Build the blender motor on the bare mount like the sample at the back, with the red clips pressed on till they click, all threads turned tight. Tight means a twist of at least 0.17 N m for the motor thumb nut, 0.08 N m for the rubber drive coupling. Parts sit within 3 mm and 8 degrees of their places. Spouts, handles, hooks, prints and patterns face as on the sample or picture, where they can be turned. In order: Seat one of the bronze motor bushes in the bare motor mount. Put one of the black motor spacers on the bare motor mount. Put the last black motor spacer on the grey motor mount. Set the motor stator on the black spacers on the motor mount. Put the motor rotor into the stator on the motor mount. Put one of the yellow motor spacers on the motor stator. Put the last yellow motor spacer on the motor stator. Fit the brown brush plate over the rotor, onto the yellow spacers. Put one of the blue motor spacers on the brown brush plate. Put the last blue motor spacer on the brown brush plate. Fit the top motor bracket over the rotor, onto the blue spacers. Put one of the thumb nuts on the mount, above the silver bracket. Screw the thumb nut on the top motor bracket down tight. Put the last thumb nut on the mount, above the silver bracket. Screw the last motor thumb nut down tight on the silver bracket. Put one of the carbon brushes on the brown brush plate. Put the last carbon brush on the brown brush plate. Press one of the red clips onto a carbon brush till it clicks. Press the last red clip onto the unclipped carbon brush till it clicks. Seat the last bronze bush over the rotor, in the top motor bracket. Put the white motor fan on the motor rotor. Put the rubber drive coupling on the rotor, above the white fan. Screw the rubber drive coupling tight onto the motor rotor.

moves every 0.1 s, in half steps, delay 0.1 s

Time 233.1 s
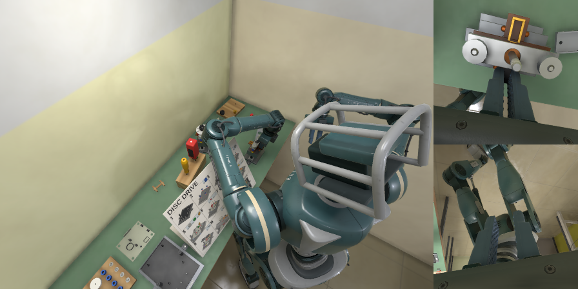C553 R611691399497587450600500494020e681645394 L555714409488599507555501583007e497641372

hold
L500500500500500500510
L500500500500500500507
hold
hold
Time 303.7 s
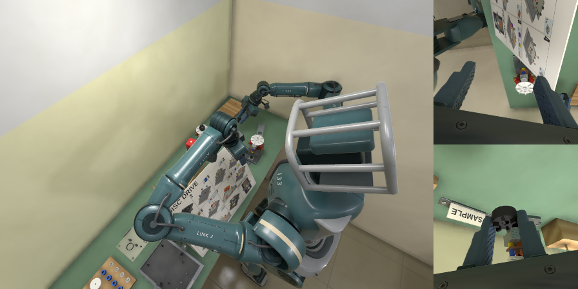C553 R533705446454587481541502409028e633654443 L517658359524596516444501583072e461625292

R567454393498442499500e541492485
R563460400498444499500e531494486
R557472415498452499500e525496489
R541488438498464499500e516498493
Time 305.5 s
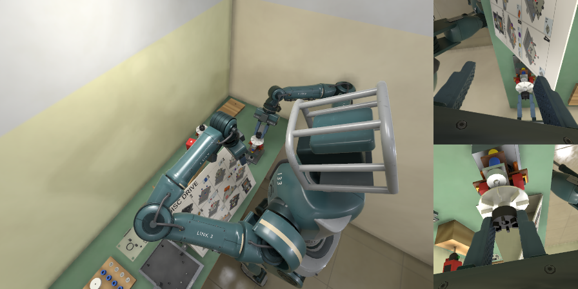C553 R550698415471587459582500443028e640653440 L517658359524596516444501583072e461625292

R495506492
R495508492
R496510495500498500500
R498512496
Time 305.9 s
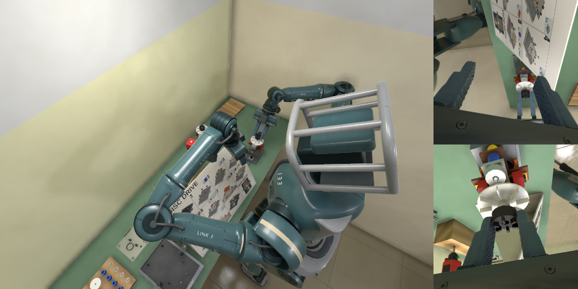C553 R549698414471587459582501443028e640653440 L518658358524596516444500583072e461625292

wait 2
R498510496
R499508497
R499504497
R499500497
R499498497
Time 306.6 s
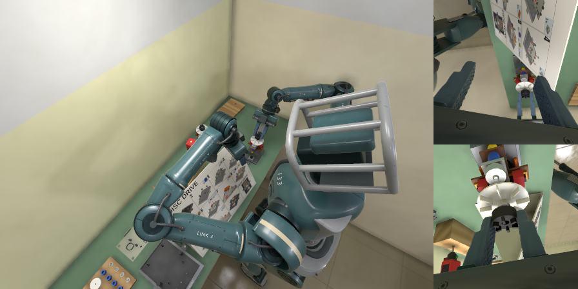C553 R549698414471587459583501443028e639653440 L517658358524596516444501583072e461625292

R498496499
R500496500
hold
hold
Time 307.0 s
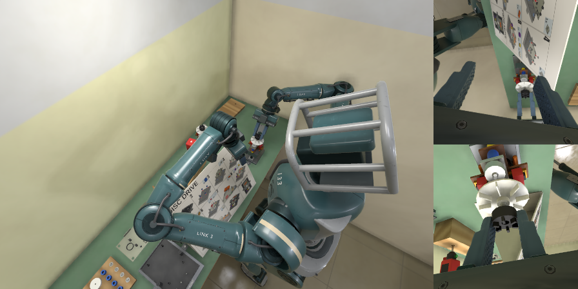C553 R549698414471587459583501444028e639653440 L517658359524596516444501583072e461625292

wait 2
R500502500
R500504500
R500504500
R500504500
R500504500
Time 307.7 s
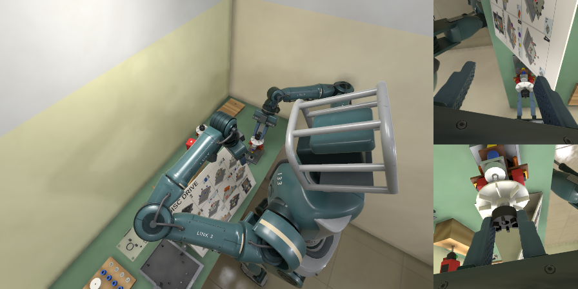C553 R549698414471587459583501444028e639653440 L517658359524596516444501583072e461625292

R500506500
R500506500
R500504500
R500502500
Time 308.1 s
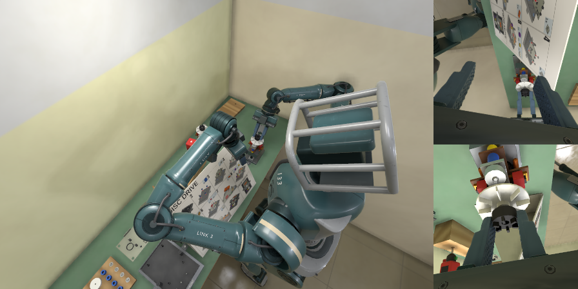C553 R549700414472587459583501444028e639653440 L517658359524596516444501583072e461625292

hold
hold
R500502500500500500510
R500502500500500500508
hold
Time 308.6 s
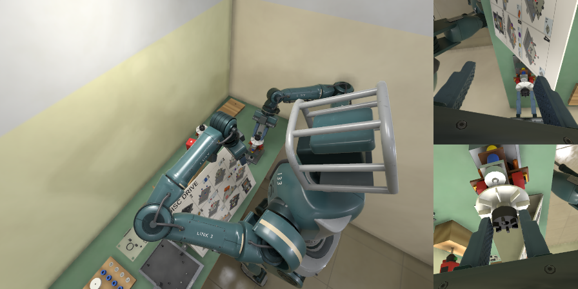C553 R549700414472587459583500444036e639653440 L517658359524596516444501583072e461625292

hold
R500500500503500499500
R499498502506502497500
R499496502519500488500
R502498501535500476500
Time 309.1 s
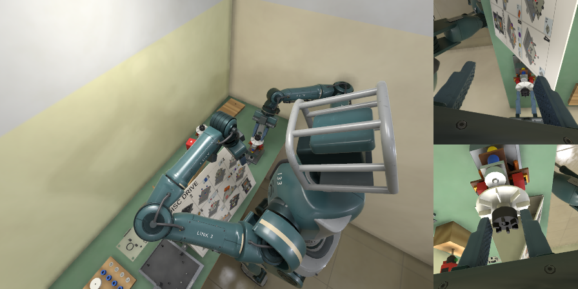C553 R549700414475590465582501443036e637653441 L517658359524596516444501583072e461625292

R502500504543500470500
R502502504547500467500e415470522
R502504504540500472500
R501504503525500485500
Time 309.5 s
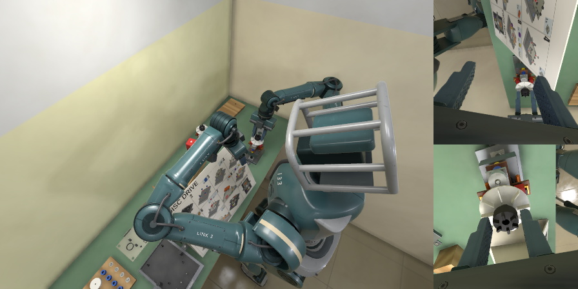C553 R549700414495600493583500444036e620647446 L517658359524596516444501583072e461625292

R501504503511500493500
hold
hold
hold
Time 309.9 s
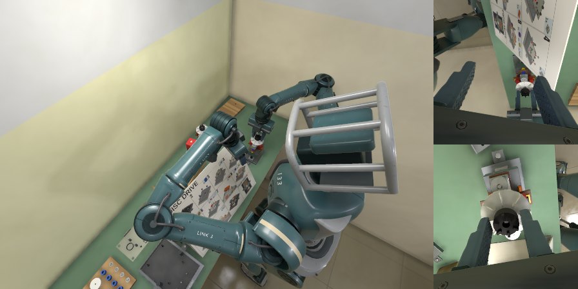C553 R549700415500600501582500443036e617647446 L517658359524596516444501583072e461625292

R500500500500454500500
R500500500500408500500
R501500498500392500500
R501500498500392500500e504496500
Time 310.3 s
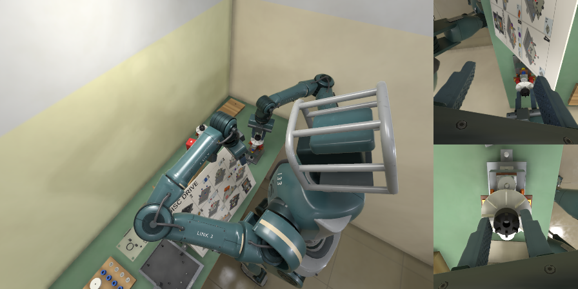C553 R549700415500600501599500484036e617648446 L517658359524596516444501583072e461625292

R500500500500390500500
R500500500500390500500
R500500500500390500500
R500500500501390498500
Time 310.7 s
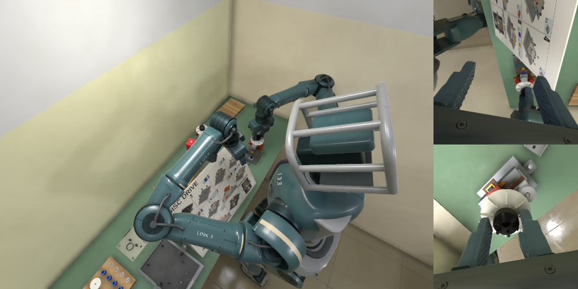C553 R549700415500600501579500561036e618648446 L517658359524596516444501583072e461625292

R500500500501390498500e497498501
R500500500500390500500
R500500500500390500500
R500500500500398500500
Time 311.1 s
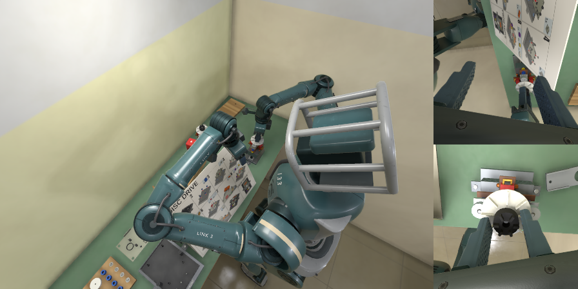C553 R549700415500600501508499600036e617649446 L517658358524596516444501583072e461625292

R500500500500436500500
hold
hold
hold
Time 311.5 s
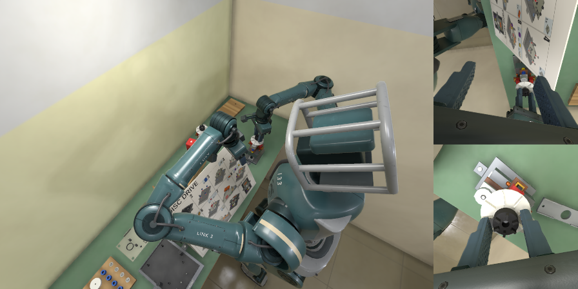C553 R549700415500600501470499595036e617649446 L517658359524596516444501583072e461625292

R500500500500500500464
hold
hold
hold
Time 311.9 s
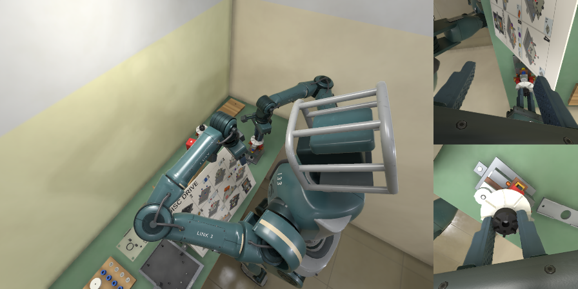C553 R549700415500600501470499595027e617649446 L517658359524596516444501583072e461625292

R500502500500524500500
R500504500500566500500e498494499
R500504500500594500500
R500506500500604500500
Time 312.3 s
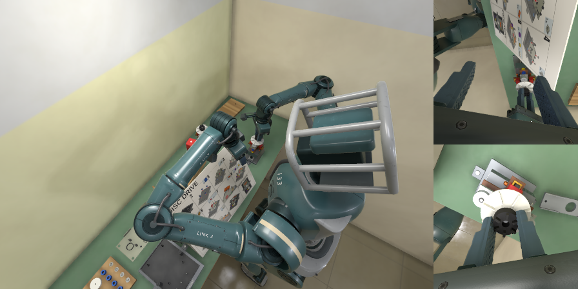C553 R549700415500600501501499600027e617648446 L517658358524596516444501583072e461625292

R500508500500606500500
R500508500498606499500e498496499
R500508500498604499500
R500508500500604500500
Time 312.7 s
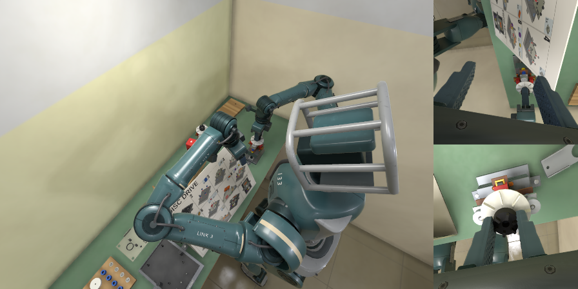C553 R549700415500600501571499570027e617648446 L517658358524596516444501583072e461625292

R500508500500606500500
R500508500499606502500
R500508500499606502500e501496498
R500508500500606500500e500496500
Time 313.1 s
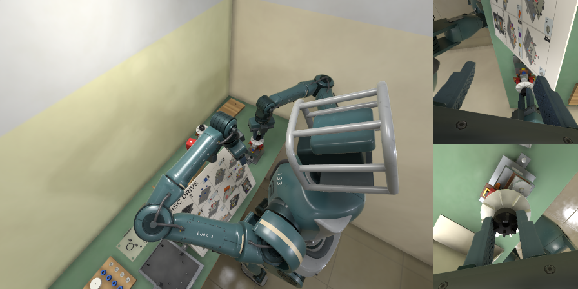C553 R549700415500600501600500500027e617648446 L517658358524596516444501583072e461625292

R500508500499606502500e501496498
R500508500499606502500
R500506500499606502500
R500506500499606502500
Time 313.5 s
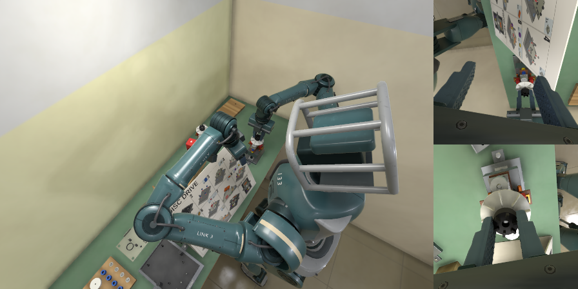C553 R549700415500600501570501429027e617647446 L517658358524596516444501583072e461625292

R500506500499606502500
R500506500500606500500e500496500
R500506500500606500500
R500506500500604500500
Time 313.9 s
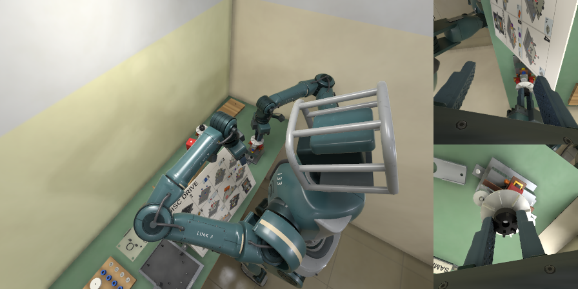C553 R549700415500600501499501400027e617646446 L517658358524596516444501583072e461625292

R500506500500604500500
R500506500500606500500e500496500
R500506500499606502500
R500506500499606502500
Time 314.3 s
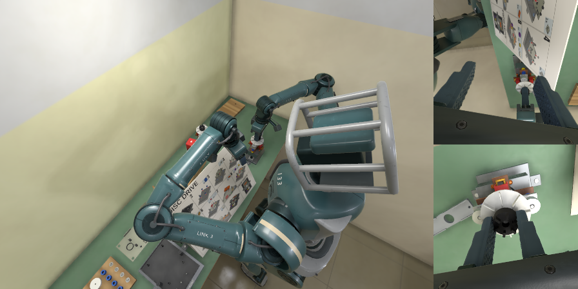C553 R549700415500600501429501430027e617646446 L517658358524596516444501583072e461625292

R500506500500606500500
R500506500500606500500e500496500
R500506500499606502500
R500506500500606500500
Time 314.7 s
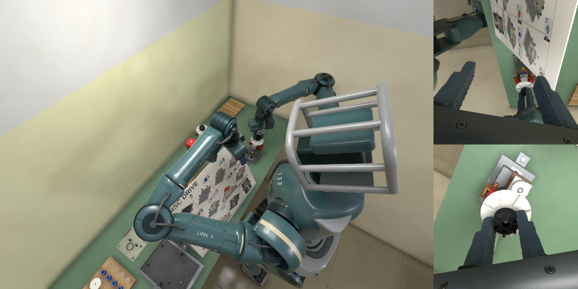C553 R549700415500600501400500501027e617645446 L517658358524596516444501583072e461625292

R500506500500606500500
R500506500499606502500e501498498
R500506500499582502500
R500506500500540500500
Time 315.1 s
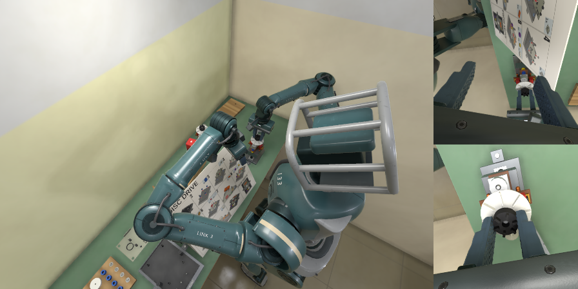C553 R549700415500600501429500570027e617645446 L517658358524596516444501583072e461625292

R500506500500512500500
hold
hold
R500506500500500500510
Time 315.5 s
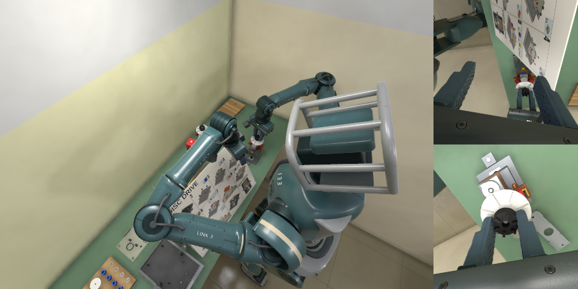C553 R549700415500600501436500577027e617645446 L517658358524596516444501583072e461625292

R500506500500500500509
hold
hold
R500498500500476500500
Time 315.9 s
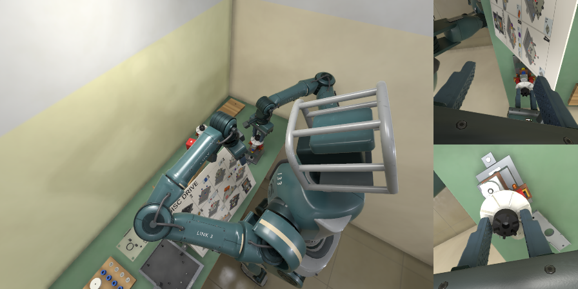C553 R549701415500600501436500577036e617645446 L517658358524596516444501583072e461625292

R499498502500434500500
R499498502500406500500
R500498500500398500500e498498499
R500498500500396500500
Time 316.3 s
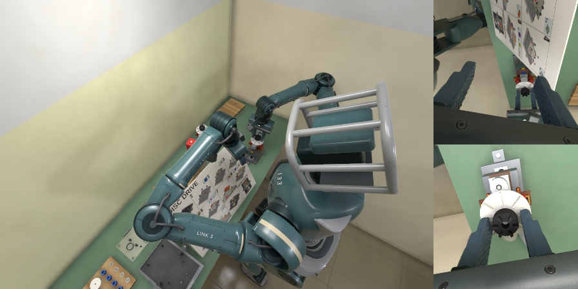C553 R549701415500600501407500536036e617645446 L517658359524596516444501583072e461625292

R500498500500396500500
R500500500500396500500
R500500500500396500500e498496499
R500500500500394500500
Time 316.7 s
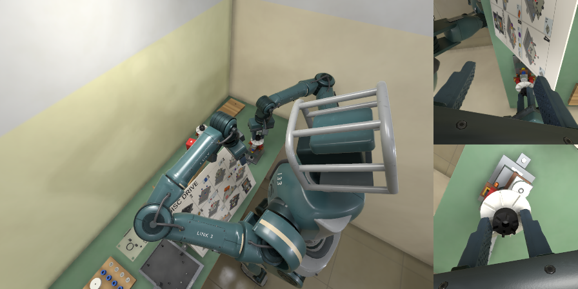C553 R549701415500600501409500459036e617646446 L517658359524596516444501583072e461625292

R500500500500396500500
R500500500500396500500
R500500500500396500500
R500500500500396500500
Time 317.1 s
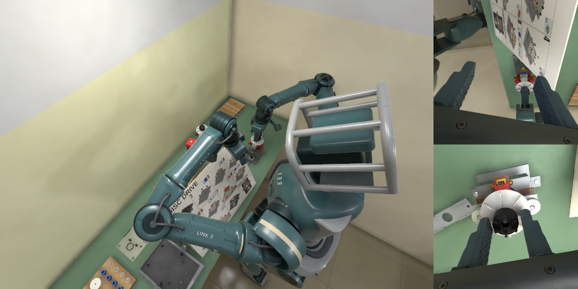C553 R549700415500600501464501407036e617647446 L517658359524596516444501583072e461625292

R500500500500396500500e504496500
R500500500500396500500
R500500500500396500500
R500500500500396500500
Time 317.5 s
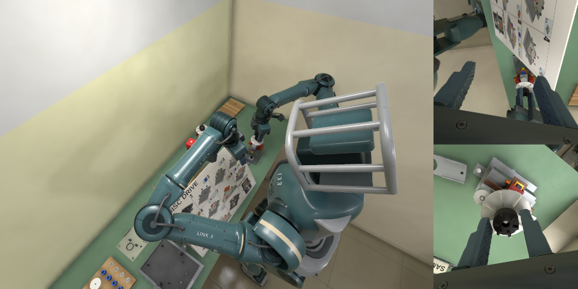C553 R549700415500600501541501409036e617647446 L517658359524596516444501583072e461625292

R500500500500396500500
R500500500500396500500e500500500
R500500500500396500500
R500500500500396500500
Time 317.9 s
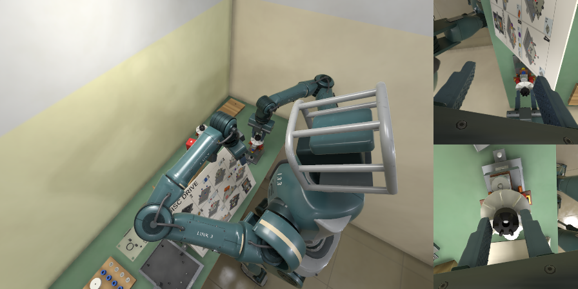C553 R549700415500600501593500464036e617648446 L517658359524596516444501583072e461625292

R500502500500396500500
R500500500500396500500e498496499
R500500500500394500500
R500500500500396500500
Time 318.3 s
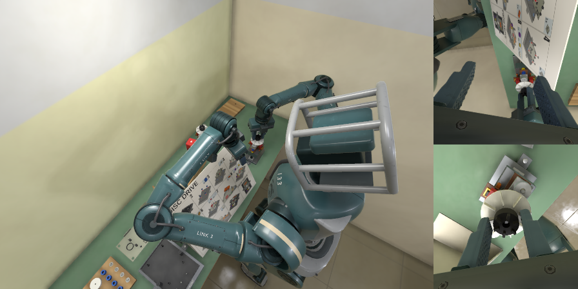C553 R549700415500600501591500541036e617648446 L517658359524596516444501583072e461625292

R500500500500396500500
R500500500501396498500
R500500500501396498500e497496501
R500500500500418500500
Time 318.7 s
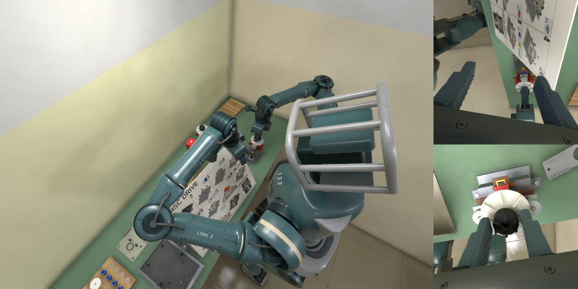C553 R549701415501600501536499593036e617649446 L517658359524596516444501583072e461625292

R500500500500460500500
hold
hold
R500500500500502500464
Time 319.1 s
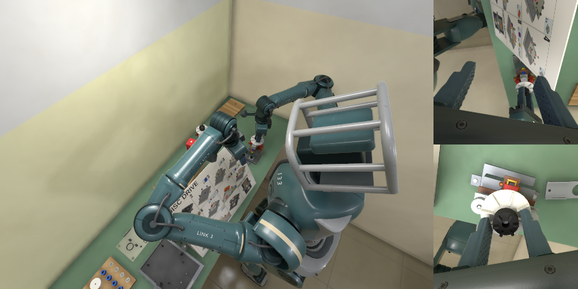C553 R549701415500600501509499600036e617648446 L517658359524596516444501583072e461625292

hold
hold
hold
R500500500500506500500
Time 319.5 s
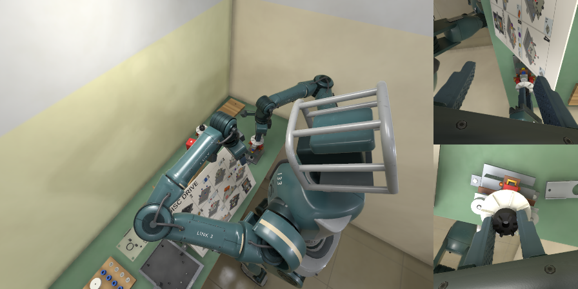C553 R549701415500600501510499600027e617648446 L517658359524596516444501583072e461625292

R500502500500542500500
R500504500500582500500
R500506500500602500500
R500508500500606500500
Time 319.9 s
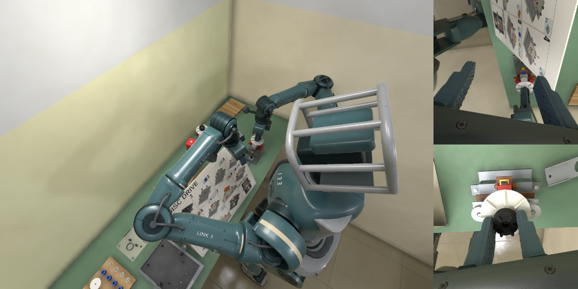C553 R549701415500600501557499582027e617649446 L517658358524596516444501583072e461625292

R500508500499604502500e501498498
R500508500499604502500e501496498
R500508500500604500500e500498500
R500508500500604500500e500500500
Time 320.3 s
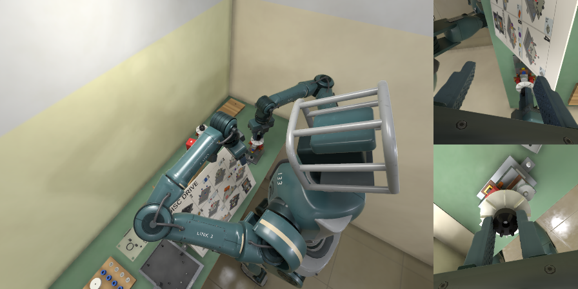C553 R549701415500600501598499518027e617648446 L517658358524596516444500583072e461624292

R500508500499606502500e501502498
R500508500499606502500e501502498
R500508500500606500500e500500500
R500506500500604500500e498498499
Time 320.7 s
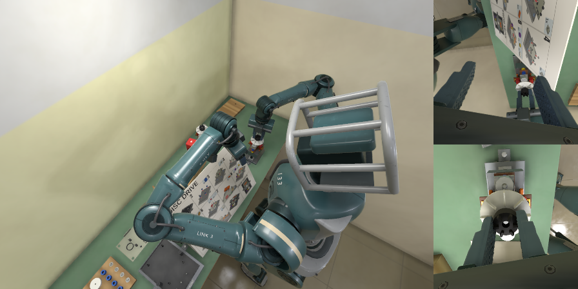C553 R549701415500600501582500443027e617647446 L517658358524596516444501583072e461625292

R500506500500604500500
R500506500499604502500
R500506500500604500500
R498506499500606500500e500494500
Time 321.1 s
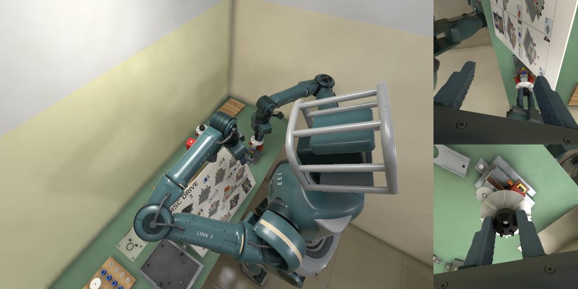C553 R549701415500600501518500402027e617648446 L517658358524596516444501583072e461625292

R498506499500606500500
R500506500500604500500
R500506500500604500500
R500506500500604500500
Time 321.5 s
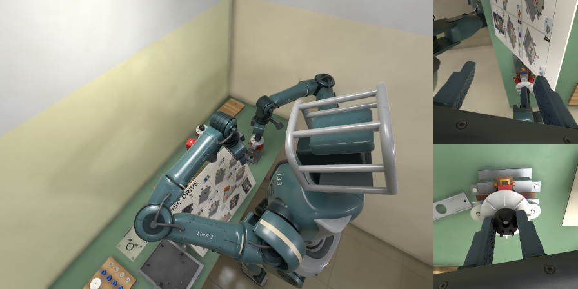C553 R549701415500600501443501418027e617647446 L517658358524596516444501583072e461625292

R500506500500606500500
R500506500500606500500e500494500
R500506500500604500500
R500506500500604500500
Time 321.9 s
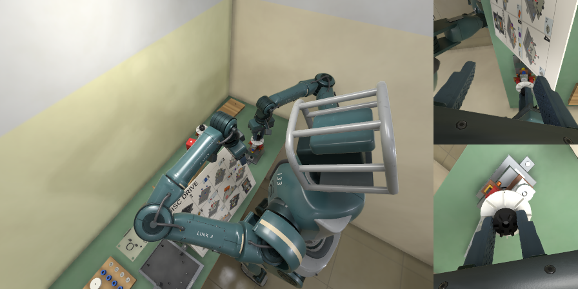C553 R549701415500600501402500482027e617646446 L517658358524596516444500583072e461625292

R500506500500604500500
R500506500500604500500e500496500
R500506500500604500500
R500506500500598500500
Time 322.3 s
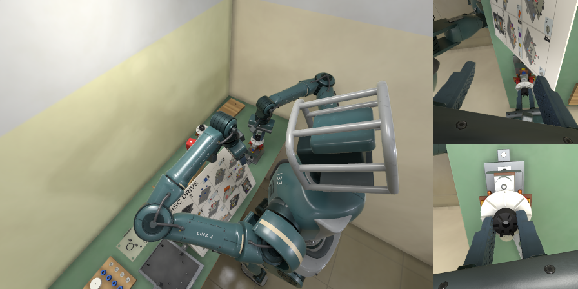C553 R549701415500600501417500556027e617645446 L517658358524596516444501583072e461625292

R500506500500562500500
R500506500500524500500
hold
hold
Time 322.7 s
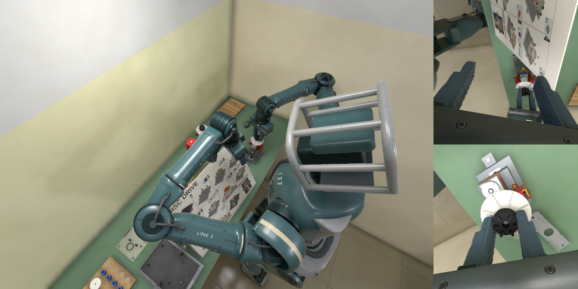C553 R549701415500600501437499577027e617645446 L517658358524596516444501583072e461625292

R500506500500498500510
R500506500500498500509
hold
R500500500
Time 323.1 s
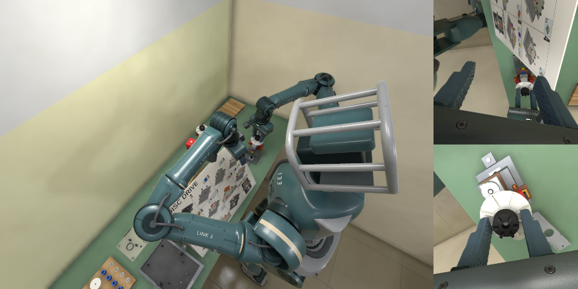C553 R549702415500600501436499577036e617646446 L517658359524596516444501583072e461625292

R500498500500494500500
R500498500500458500500
R500498500500418500500
R500498500500400500500e504494500
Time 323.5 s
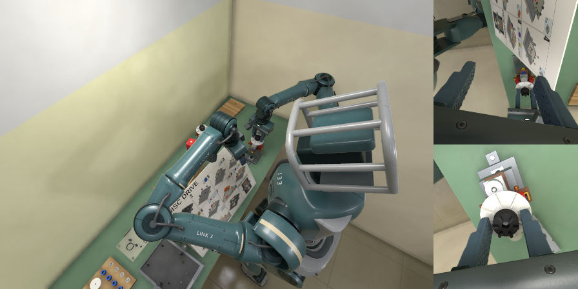C553 R549701415500600501415500553036e617646446 L517658359524596516444501583072e461625292

R500498500500396500500
R500498500500394500500
R500500500500394500500
R499500502500396500500
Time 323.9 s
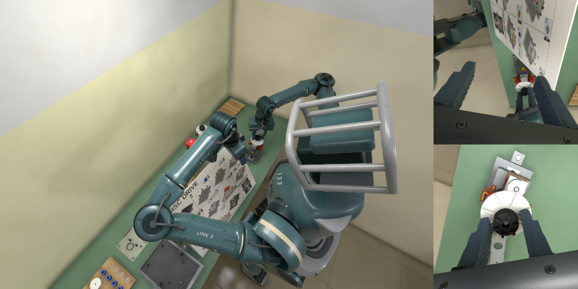C553 R549701415500600501403500477036e617646446 L517658359524596516444501583072e461625292

R500500500500396500500
R500500500500396500500e498498499
R500500500500396500500
R500500500500396500500
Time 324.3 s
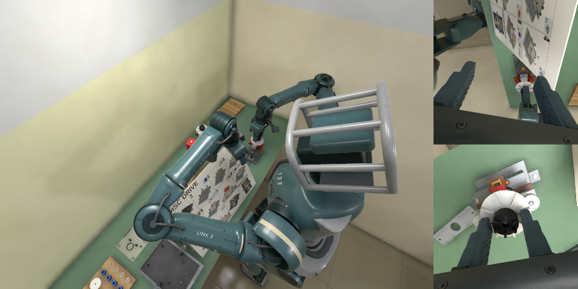C553 R549701415500600501447501415036e617646446 L517658359524596516444501583072e461625292

R500500500500396500500
R500500500500396500500e500500500
R500500500500396500500
R500500500500396500500
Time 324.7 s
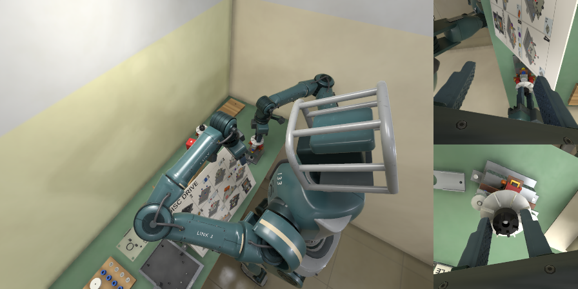C553 R549701415500600501522501403036e617647446 L517658359524596516444501583072e461625292

R500500500500396500500
R500500500500396500500e500500500
R500500500500396500500
R500500500500396500500
